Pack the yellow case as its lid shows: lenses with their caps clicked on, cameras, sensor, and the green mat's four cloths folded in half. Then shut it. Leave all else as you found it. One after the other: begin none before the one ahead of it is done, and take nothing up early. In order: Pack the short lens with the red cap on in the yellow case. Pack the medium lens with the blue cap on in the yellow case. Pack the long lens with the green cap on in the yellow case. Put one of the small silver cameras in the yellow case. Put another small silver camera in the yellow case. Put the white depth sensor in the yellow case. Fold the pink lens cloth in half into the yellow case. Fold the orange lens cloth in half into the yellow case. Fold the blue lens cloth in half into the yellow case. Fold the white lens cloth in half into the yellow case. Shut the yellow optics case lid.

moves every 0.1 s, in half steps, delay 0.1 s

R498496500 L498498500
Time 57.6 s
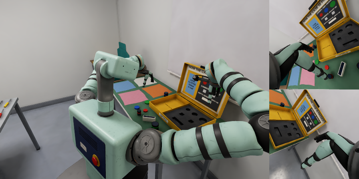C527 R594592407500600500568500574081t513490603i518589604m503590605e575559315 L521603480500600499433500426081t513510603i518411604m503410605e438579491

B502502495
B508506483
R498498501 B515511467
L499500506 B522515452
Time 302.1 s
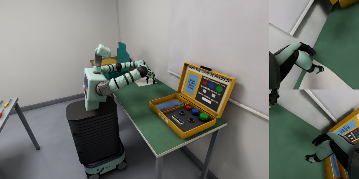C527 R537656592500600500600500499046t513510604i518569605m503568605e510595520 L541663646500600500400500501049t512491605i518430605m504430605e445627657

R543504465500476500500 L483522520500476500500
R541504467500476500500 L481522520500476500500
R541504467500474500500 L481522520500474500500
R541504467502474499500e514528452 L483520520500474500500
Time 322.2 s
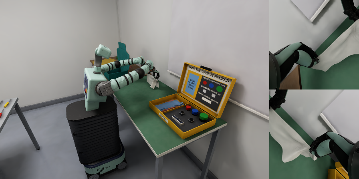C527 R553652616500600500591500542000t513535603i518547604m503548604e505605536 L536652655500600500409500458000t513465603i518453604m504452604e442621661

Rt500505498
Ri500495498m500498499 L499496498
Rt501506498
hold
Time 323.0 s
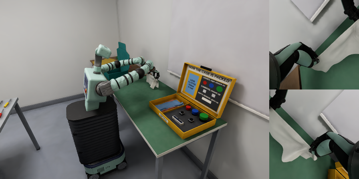C527 R553652616500600500591500542000t513535603i518547605m503548604e505605536 L536652655500600500409500458000t513465603i518453604m504452604e442621661

hold
hold
hold
hold
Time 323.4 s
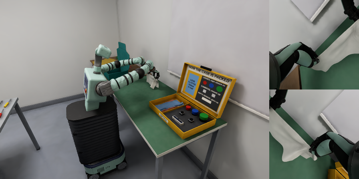C527 R553652616500600500591500542000t513535603i518547605m503548604e505605536 L536652655500600500409500458000t513465603i518453604m504452604e442621661

hold
hold
hold
hold
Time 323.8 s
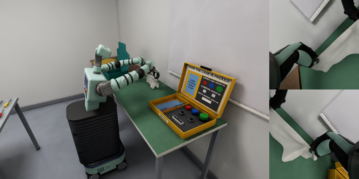C527 R553652616500600500591500542000t513535603i518547605m503548604e505605536 L536652655500600500409500458000t513465603i518453604m504452604e442621661

hold
hold
hold
hold
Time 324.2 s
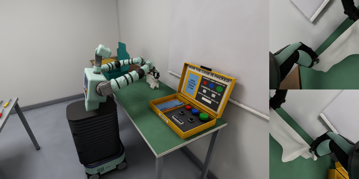C527 R553652616500600500591500542000t513535603i518547605m503548604e505605536 L536652655500600500409500458000t514465603i517453604m504452604e442621661

hold
hold
hold
R495496495 L495496497
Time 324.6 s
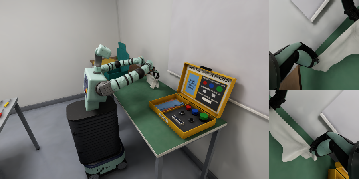C527 R553652616500600500591500542000t513535603i518547605m503548604e505605536 L536652655500600500409500458000t514465603i517453604m504452604e442621661

R491494494e502510500 L491494494
R486490490 L487490493
R481488487 L482488489
R475486486 L475486486
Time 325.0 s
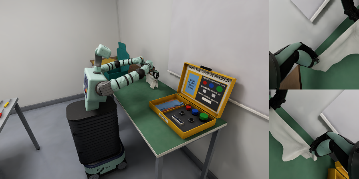C527 R551651616500600500591500542000t513535603i518547605m503548604e506604533 L534651654500600500409500458000t514465603i517453604m504452604e440621662

R471484485 L469484484
R465480481 L465482481
R462480478 L464480481
R462480478 L462480480
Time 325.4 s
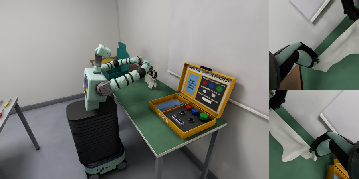C527 R546649613500600500591500542000t513535603i518547605m503548604e508601529 L528649651501600500409501458000t514465603i517453604m504452604e437619665

R462484478 L460484480500500502500
R460488480 L460488480
R460490480 L460492480t500495498
R458494477 L458494477
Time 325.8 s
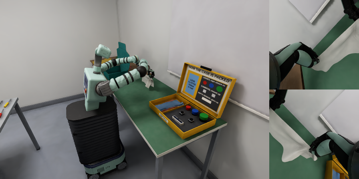C527 R536646609500600501591499542000t513535603i518547605m503548604e509595523 L519646647500600500409501458000t514465603i517453604m504452604e430617669

R458498477 L458496479
R458500479 L458500479
R460500480 L460500478
R458500477 L460500480
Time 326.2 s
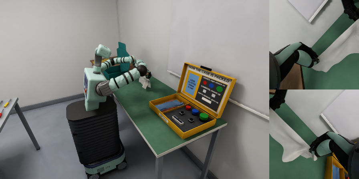C527 R528646605500600501591499542000t513535603i518547605m503548604e509593520 L511646643500600500409501458000t514465603i517453604m504452604e425615671

R460500478 L460500480
R464504481 L462504480
R469510484 L467510482
R478520488e507516498 L479520487
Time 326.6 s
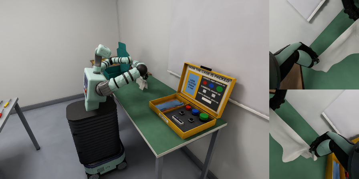C527 R520647601500600501591500542000t513535603i518547605m503548604e510591517 L502647639501600500409501458000t514465603i517453604m504452604e420614673

R487528493e507524506 L487528493
R497536497 L497536497
R504538499 L504536499
R510540502 L510538502
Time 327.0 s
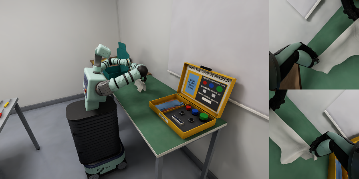C527 R517654600500600500591500542000t513535603i518547605m503548604e511595518 L500655638500600500409500458000t514465603i517453604m504452604e419618673

R515536506 L515536506
R519534507 L518534509
R523532508 L523532508
R523532508 L525532508
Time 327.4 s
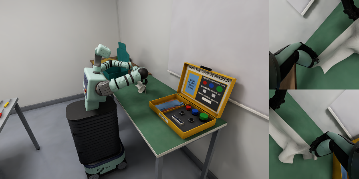C527 R520662601500600500591500542000t513535603i518547605m503548604e512600519 L503662640500600500409500458000t514465603i517453604m504452604e420622673

R525530508 L524530510
R526530511 L524528510
R528526511 L526526511
R530524511 L530524511
